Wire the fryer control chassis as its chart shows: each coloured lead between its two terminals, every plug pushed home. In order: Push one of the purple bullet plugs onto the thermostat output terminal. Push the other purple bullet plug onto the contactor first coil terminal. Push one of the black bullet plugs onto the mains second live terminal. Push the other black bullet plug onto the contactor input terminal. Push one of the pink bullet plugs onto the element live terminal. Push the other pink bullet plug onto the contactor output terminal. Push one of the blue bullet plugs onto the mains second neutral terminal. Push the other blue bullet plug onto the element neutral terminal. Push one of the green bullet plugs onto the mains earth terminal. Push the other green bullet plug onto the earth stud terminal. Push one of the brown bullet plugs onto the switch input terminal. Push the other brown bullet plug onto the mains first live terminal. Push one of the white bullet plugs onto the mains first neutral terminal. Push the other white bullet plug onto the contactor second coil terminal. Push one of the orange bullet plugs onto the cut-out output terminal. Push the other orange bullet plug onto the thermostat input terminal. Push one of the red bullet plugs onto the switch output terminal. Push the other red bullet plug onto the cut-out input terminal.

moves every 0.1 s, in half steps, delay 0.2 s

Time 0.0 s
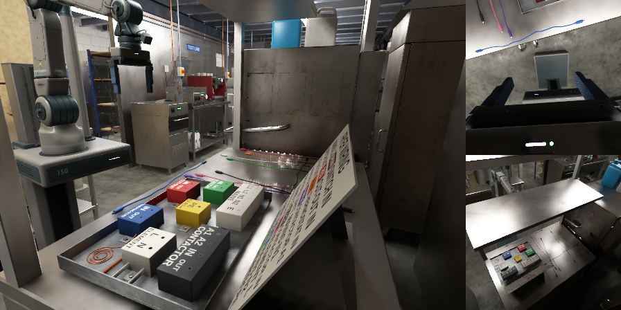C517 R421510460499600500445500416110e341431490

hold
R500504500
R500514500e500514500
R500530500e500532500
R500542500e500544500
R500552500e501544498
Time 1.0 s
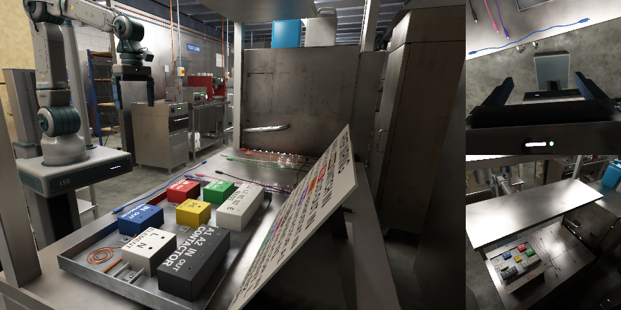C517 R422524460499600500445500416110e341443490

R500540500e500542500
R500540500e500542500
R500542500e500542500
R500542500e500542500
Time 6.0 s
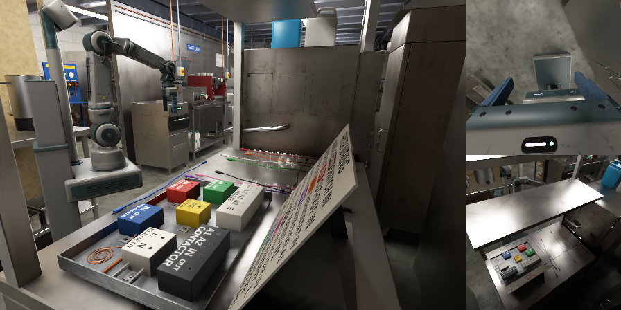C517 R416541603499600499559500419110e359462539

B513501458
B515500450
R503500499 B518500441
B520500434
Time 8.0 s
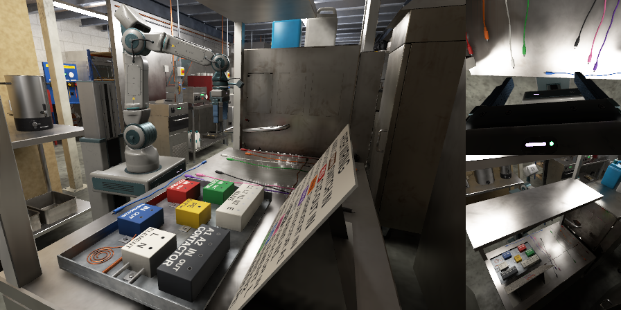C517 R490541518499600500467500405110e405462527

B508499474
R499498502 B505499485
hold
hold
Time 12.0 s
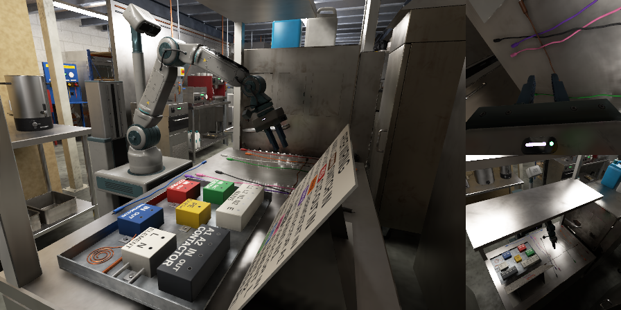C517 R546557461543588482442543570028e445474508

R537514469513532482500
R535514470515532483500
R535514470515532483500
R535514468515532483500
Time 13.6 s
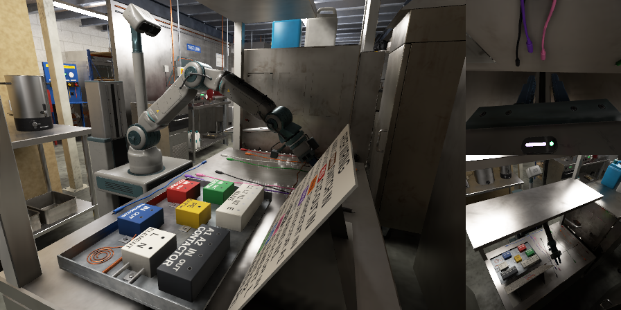C517 R577574436564572473535503594028e470496495

hold
hold
hold
R505514498500498500494
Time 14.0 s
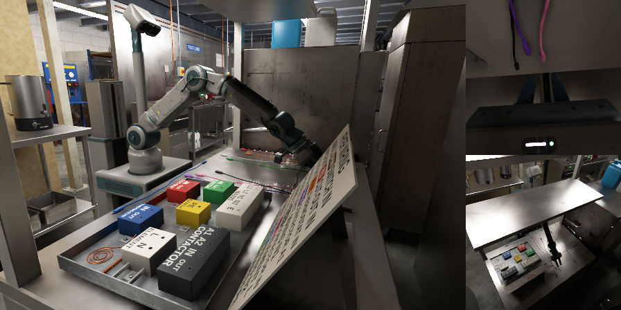C517 R578575436565571473539500592028e471498494

R512528497
R513534495500498500500
R511526496
R506524496500498500500
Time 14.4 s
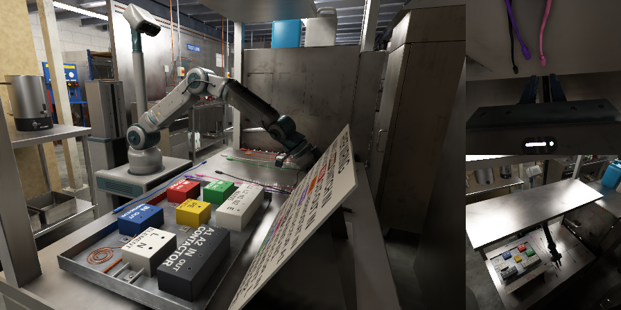C517 R580581435565571474537500593022e473501493

R505524498
R504522497
R503518499
hold
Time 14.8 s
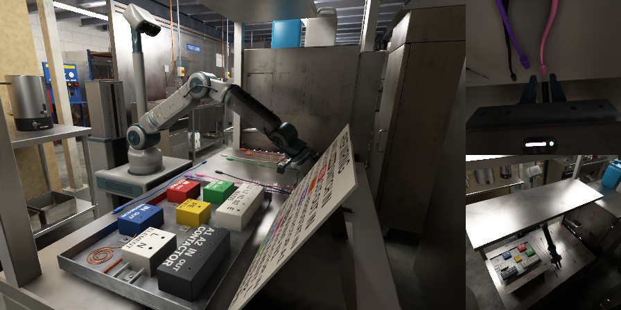C517 R581585435565571474537500593022e474504490

R500504500
R500500500
R500500500500500500478
hold
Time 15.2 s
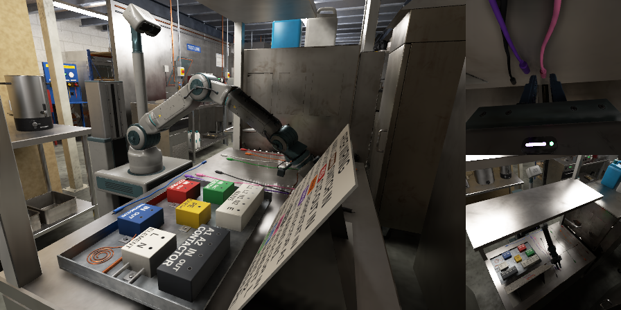C517 R581587434566571474537500593022e475505490

hold
hold
hold
hold
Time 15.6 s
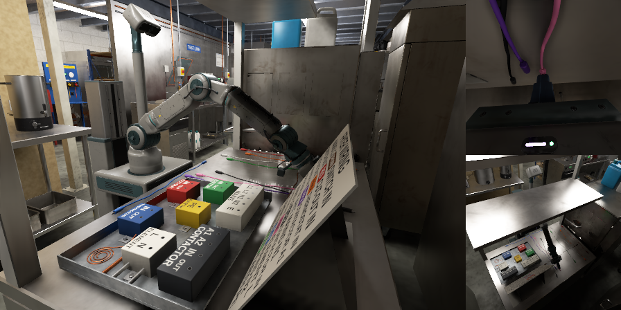C517 R581586434566571474537500593000e475505490

hold
R500502500500500500524
hold
hold
hold
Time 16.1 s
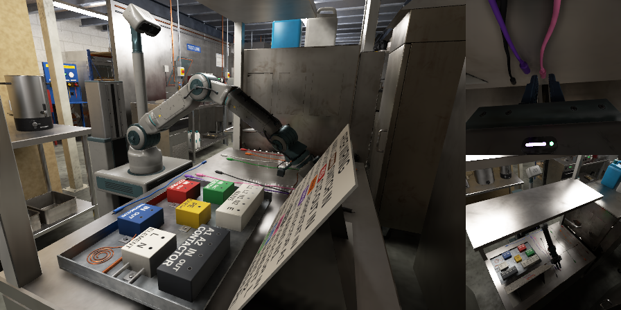C517 R581587434566571474537500593024e475505490

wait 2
R505510498
R509522495501502498476
R508520497
R503506499500502500500
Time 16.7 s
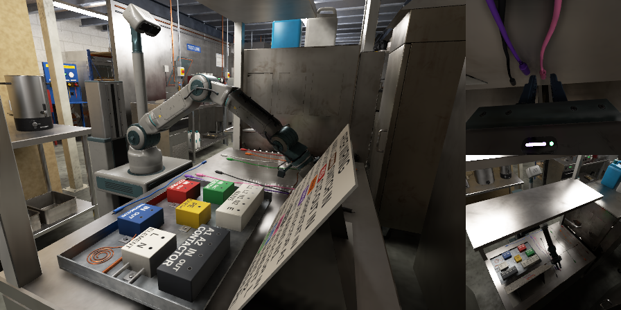C517 R582589434566571474537500593012e476507489

hold
hold
hold
R497480507501496503500
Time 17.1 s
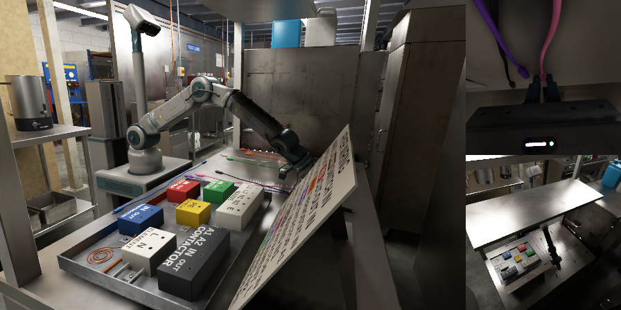C517 R582589434566570473538500593011e476507490

R492456516502492505500
R485450531501480503500
R480468546499468502500e452464461
R479482548500462500500e448472450
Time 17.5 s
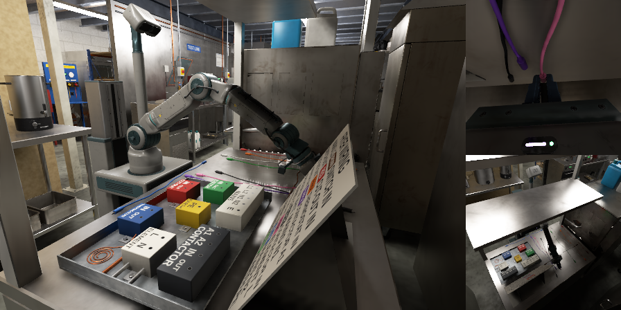C517 R580582439567572480528500596011e473502490

R480482550500460500500e454480453
R481486553500460500500
R480488550500460500500
R481492549502460501500
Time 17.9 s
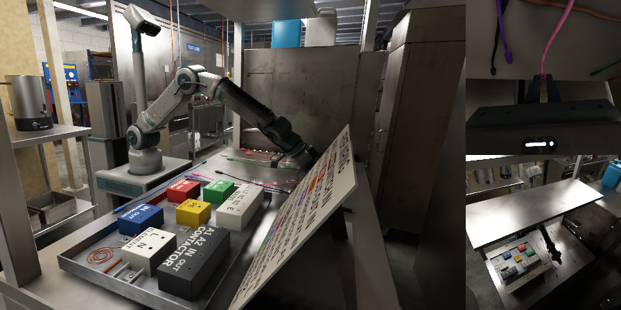C517 R577579448569572497504501600011e463497481

R482492547502460501500
R480496546500460500500
R479498543500460500500
R478500540500460500500
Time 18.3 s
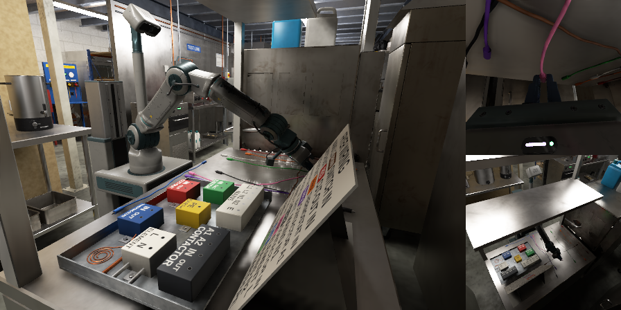C517 R573577458567572517475500597011e458497475

R479500539502462501500
R481502535502462501500
R481502535500460500500
R480504532499462502500
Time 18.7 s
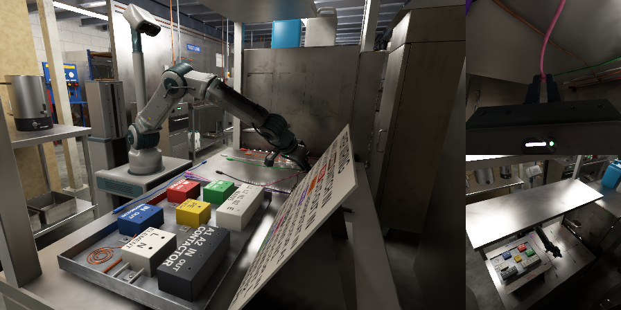C517 R568577468558572538445500584011e456500471

R482502533500462500500
R481504535500460500500
R481504531500462500500
R481502531499462502500
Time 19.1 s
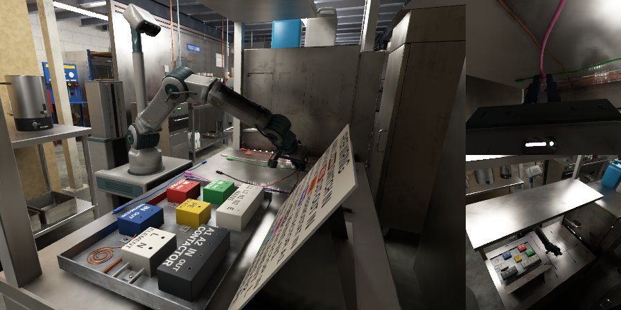C517 R564578474547572551426500568011e458503468

R480504532501460503500
R478506532502460501500
R477506529500462500500
R476502531500462500500
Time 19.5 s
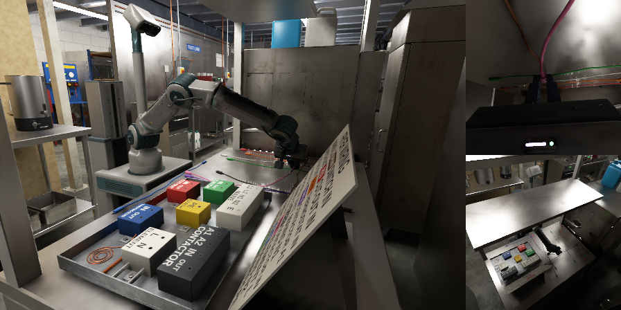C517 R560578480530572562410500544011e462508468

R476504531500462500500
R473506529500462500500e519524498
R470506530500460500500
R467506531499460502500
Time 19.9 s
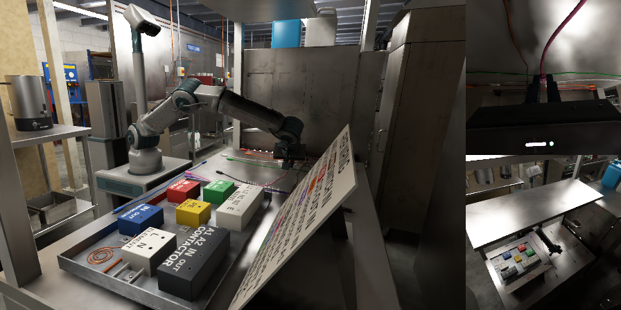C517 R555579487512572568402501517011e465513468

R467506531499462502500
R464506529500462500500
R461508530500462500500
R462508533499462502500
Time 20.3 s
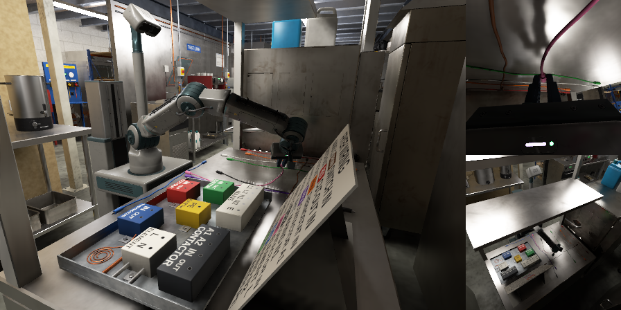C517 R548581493493572569401501489011e469515470

R463508531499460502500
R461512530500460500500
R462518528502464501500
R475526519500476500500
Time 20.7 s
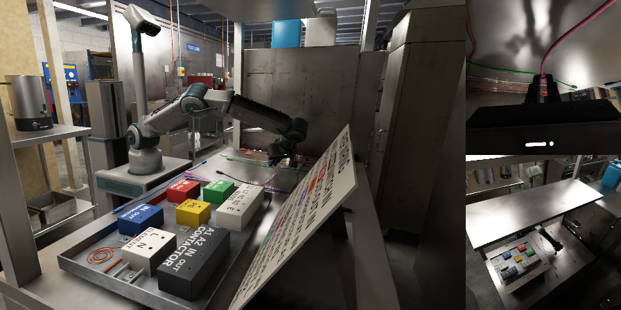C517 R539583501471572563409500458011e471515473

R491534509500490500511
R499524502
hold
hold
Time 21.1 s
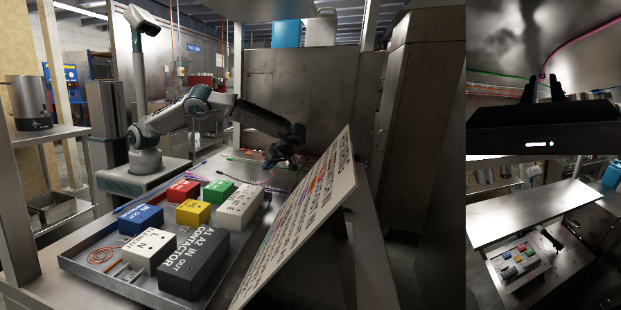C517 R537588502466572561413501451022e473517474

hold
hold
hold
R507484486
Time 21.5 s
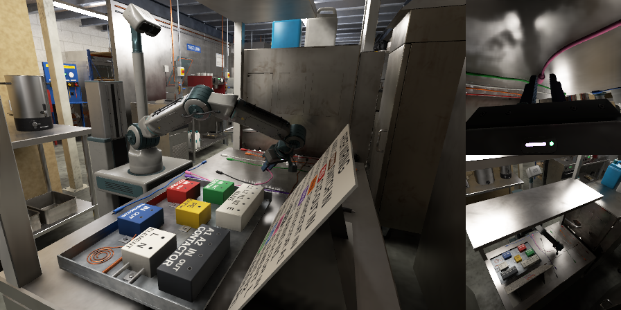C517 R536588503467572561413500452022e473517474

R515466474498498499500
R517456466496490494500
R515454465495478488500
R511462463491470487500
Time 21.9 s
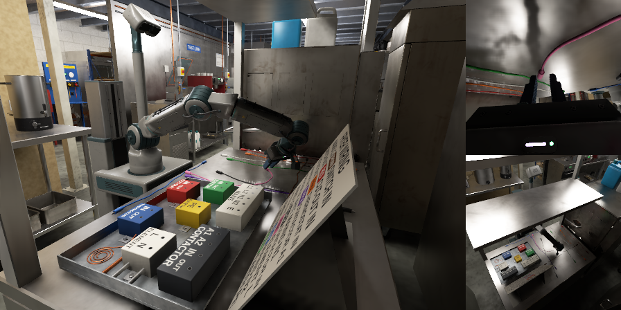C517 R539583498466573559414501449022e474517475

R509476464489468486500
R508486466489466486500
R506490465489464486500
R506494465488464488500
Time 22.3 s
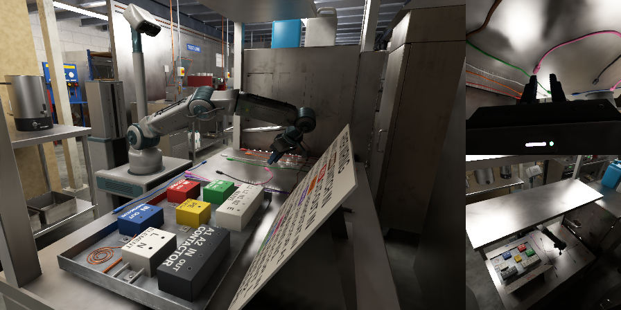C517 R541577490462581546428506431022e477518479

R506496465490464488500
R504498464489464490500
R504498464490464493506
R504498464490464493500
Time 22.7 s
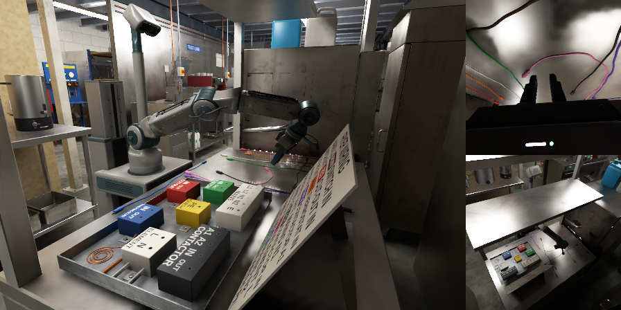C517 R542576482460587529450505414022e479519482

R506500465489462495500
R506500465489462495500
R505500462490462497500
R504500460489462499500
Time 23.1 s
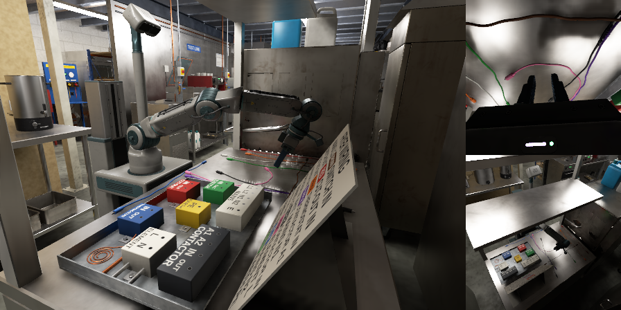C517 R543576474458590509479500402028e481520485

R506500461491462500500e505506504
R506500461491462500500e502504501
R505498458490464502500e501500503
R504496460489464504500e502496505
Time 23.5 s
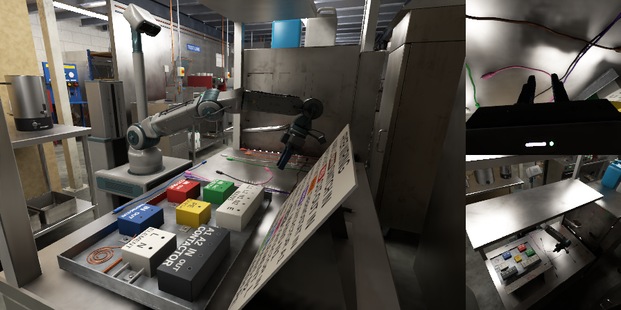C517 R544576466458590494503494400028e482521486

R505498462488462505500
R503498462490462506500
R502496463490464506500
R503496462489464508500
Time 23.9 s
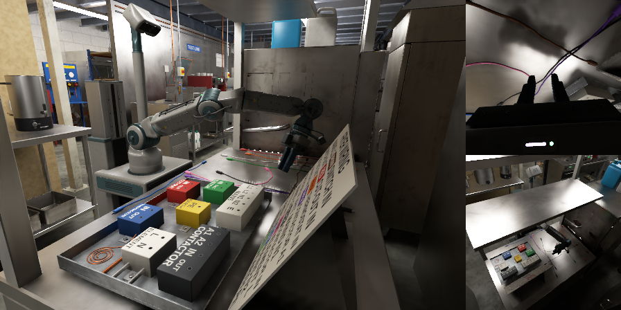C517 R545575457459587474533488407028e482519487

R502498463490464511500
R503498466489464513500
R503498466489464513500
R503498466489466514500
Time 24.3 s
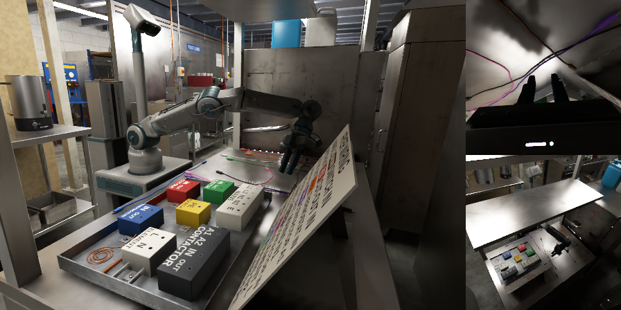C517 R545575450461583459555485418028e482517488

R501500465489466514500
R501502465488466516500
R500500464488468516500
R501504465487468518500
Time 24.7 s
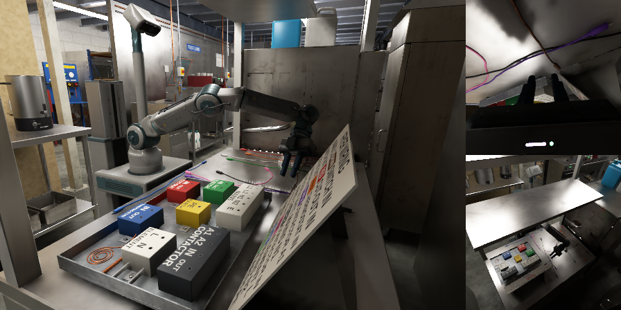C517 R546575443465574443575487436028e480515488

R500508464487468518500
R498514463488470521500e494500490
R494518462488472521500
R494522466489478517500
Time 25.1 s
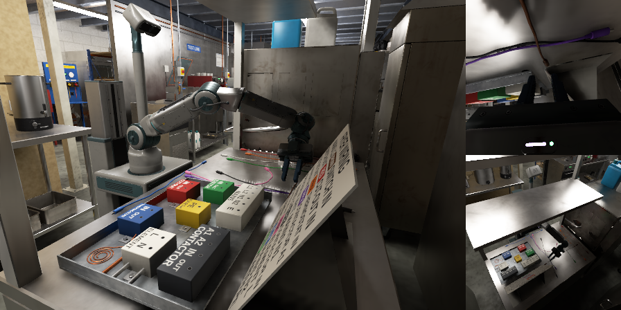C517 R545577434470563428591495458028e479514487

R496520476492486512500
R499514488
R499506497499498502500
hold
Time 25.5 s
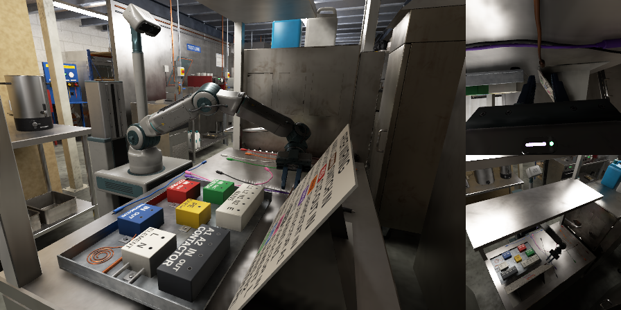C517 R545581430472557423594500467028e479515486

hold
R495512487500500500494
R490524475498502499500
R489530472
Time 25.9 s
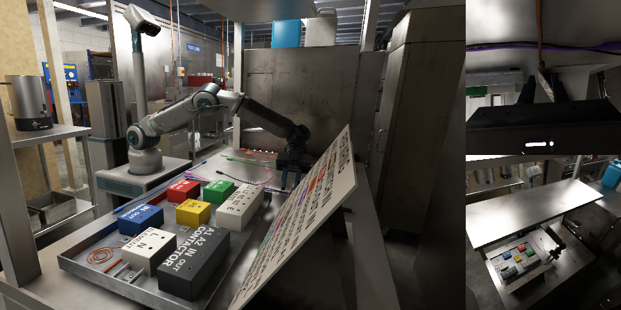C517 R544582428473557423594500467022e479515485

R492528480501502498500
R495524487
R496522489
R500514496
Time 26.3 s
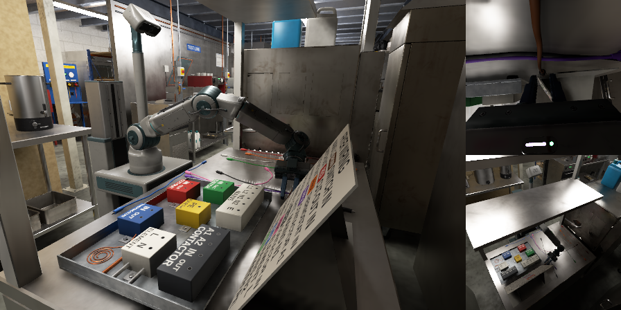C517 R542587424472557423594500465022e479518483

hold
R500506500
R500506500500500500478
hold
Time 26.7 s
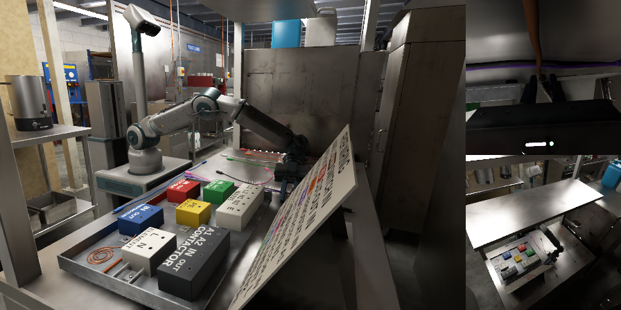C517 R542589424472557423594499466022e479519483

hold
hold
hold
hold
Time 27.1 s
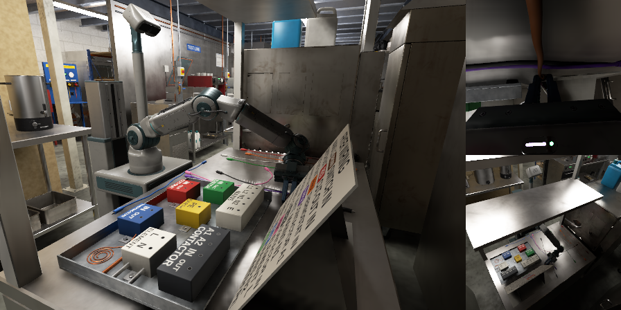C517 R542589424472557423594500465011e480519483

R507478499503496499500
R519454498504490500500
R540448500503478499500
R561462503501468498500
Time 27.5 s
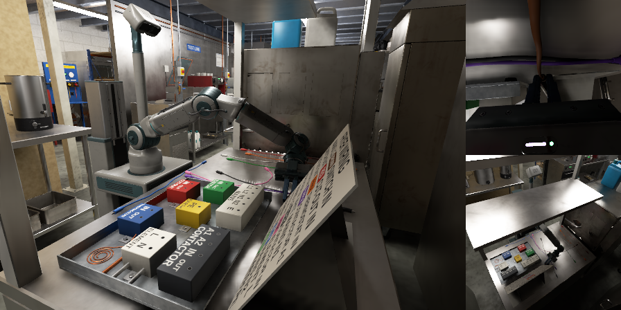C517 R544584424474558423595500468011e479516483

R573476505500462500500e499498502
R576480504500460500500
R577486502500460500500
R579488503498458499500
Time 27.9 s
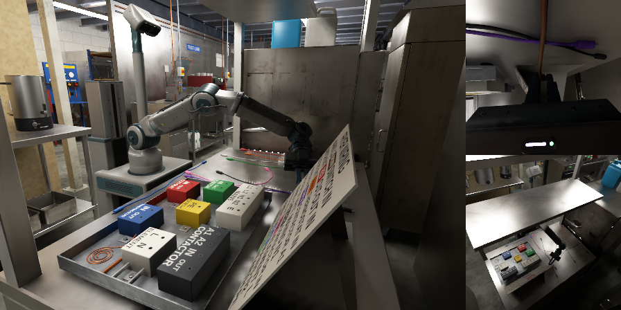C517 R560578424497559419600500497011e478516484

R584496501498458499500
R587502500500460500500
R589514499500460500500
R589520499498460499500
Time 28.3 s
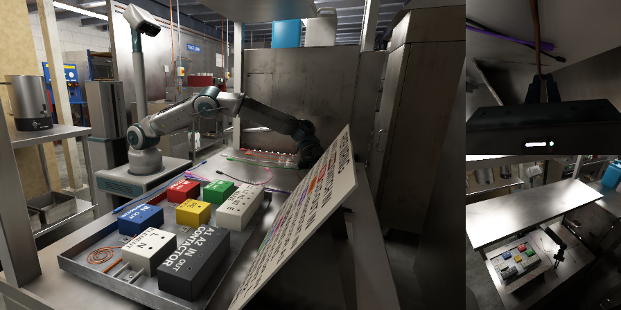C517 R578577424520559422597501526011e481520485

R588528498498464499500
R579534498501468498500
R550540498501478498500
R521536499498490499511
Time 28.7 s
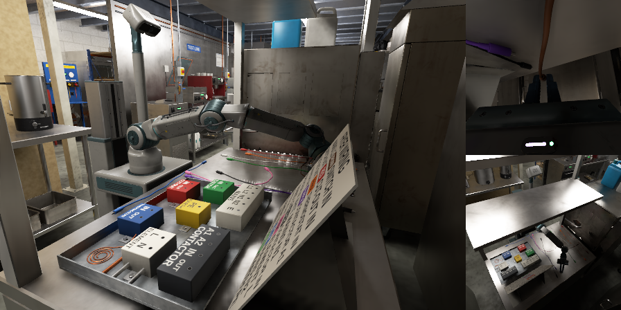C517 R593583424537559429589500546011e487534485

R504524500
R502510501
hold
hold
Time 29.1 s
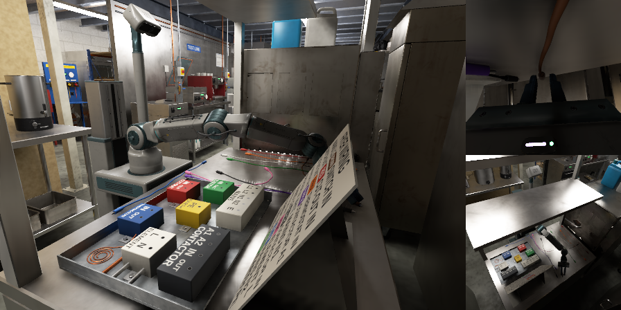C517 R596588423540559430586501550022e488539485

hold
hold
R490488515
R482474529500498500500e477438487
R466458534500490500500
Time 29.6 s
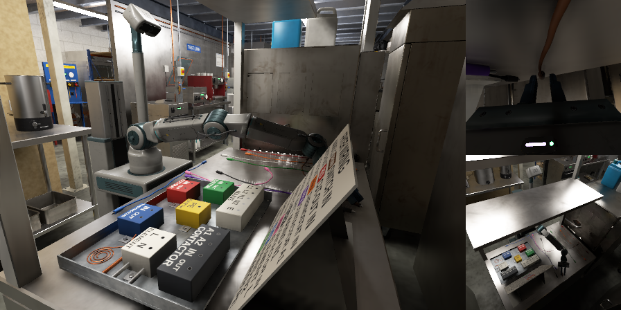C517 R595586426541558430586501550022e487536485

R452460530502478501506
R439472519502470501500
R435486511502464501500
R434494508502462501500e421420466
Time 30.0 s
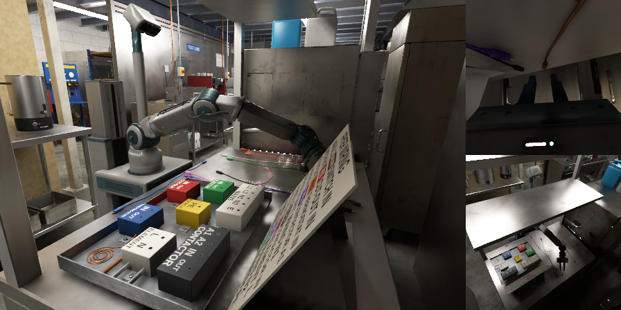C517 R586579431550558436579500562028e475514480

R431494509502462501500e421432470
R434498508500464500500e426446473
R444502506498466499500e433464468
R464512500498472499500
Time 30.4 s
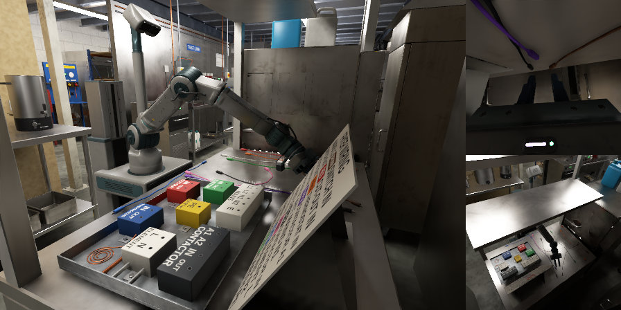C517 R572578433565558452559500580028e459499474

R484518497500480500500
R496516498
hold
R502500501
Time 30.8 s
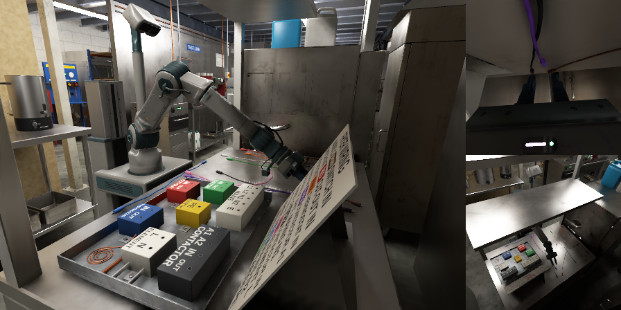C517 R567581433572558461547500588028e452498468

hold
R503502499501498498494
R512512495501492498500
R520524490500486500500
